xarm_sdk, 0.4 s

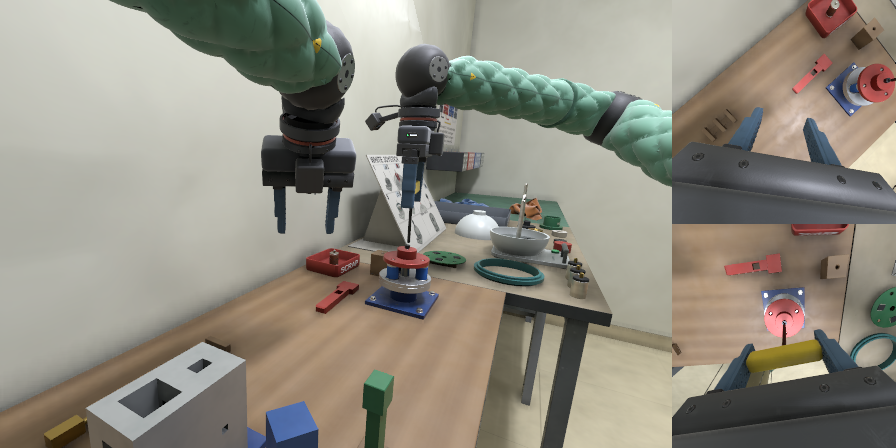R 600 -310 199, 0 0 -100, 19 -98 0, 79. L 678 -98 177, 26 -33 -91, -78 -63 0, 56. Camera 393 293 283, 50 -84 -22, -85 -52 4
right.set_servo_cartesian([600.5, -310.2, 199.2, -180.0, 0.0, 11.1])
right.set_gripper_position(612)
left.set_servo_cartesian([678.1, -98.2, 176.8, 179.9, -25.0, -51.3])
left.set_gripper_position(433)

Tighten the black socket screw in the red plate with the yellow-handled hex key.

right.set_servo_cartesian([600.4, -310.9, 189.1, -179.9, 0.0, 3.1])
right.set_gripper_position(536)
left.set_servo_cartesian([677.9, -98.3, 177.1, 179.9, -25.0, -51.3])
